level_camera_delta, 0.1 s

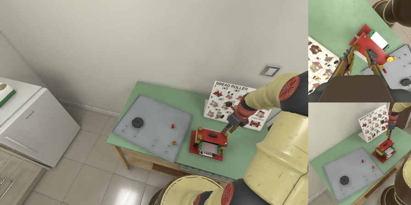R 430 762 387, 1 100 1, -89 1 -46, 38. Base. Camera 975, 0 79 62, 100 0 0

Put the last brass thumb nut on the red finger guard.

R478496500500480500500
